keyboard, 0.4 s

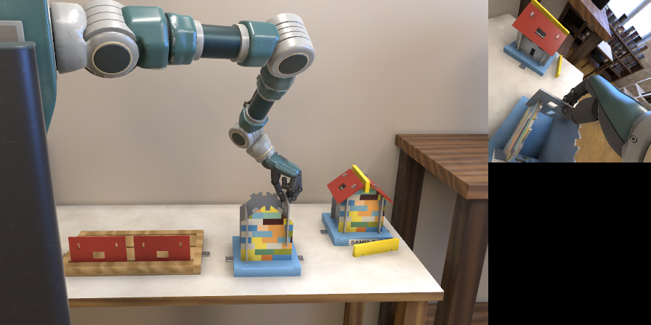R 121 480 1120, 4 100 -3, 100 -4 0, 0, tips 17 39 124, 26 51 126, 7 52 125, -10 41 57, -21 40 52. Base. Camera 673, 0 32 95, 100 -1 0

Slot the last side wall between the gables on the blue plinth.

> f41
